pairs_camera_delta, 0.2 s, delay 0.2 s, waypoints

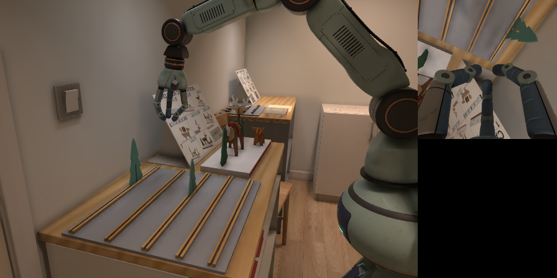R -127 -74 944, -15 93 33, -93 -25 28, 21, tips 0 -19 147, 16 9 147, -16 9 146. Base. Camera 422, 0 -96 -29

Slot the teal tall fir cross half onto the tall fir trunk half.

position x=-87 y=+21 z=-35 rotation rx=+0.6 ry=-1.4 rz=+1.4 grip=-1 thumb thumb_x=+0 thumb_y=+0 thumb_z=+0 index index_x=-1 index_y=+0 index_z=+0 middle middle_x=+1 middle_y=+1 middle_z=+0 | base forward=+1 left=-1 turn_left=+0.0
